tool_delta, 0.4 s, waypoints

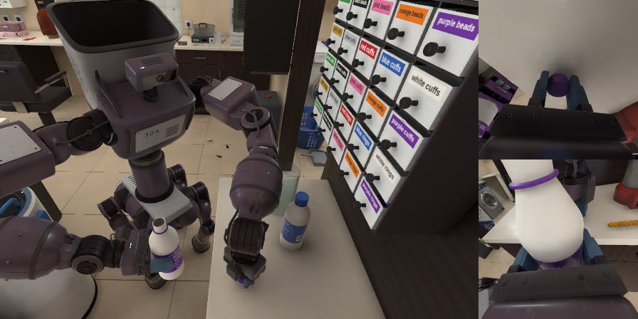R -164 562 351, 97 14 18, 18 0 -98, 68. L 27 633 326, 0 100 1, 74 1 -67, 33. Camera 663, 2 61 79, 100 -3 0

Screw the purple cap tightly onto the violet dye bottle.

R501500500500500500486 L488479414499500512487
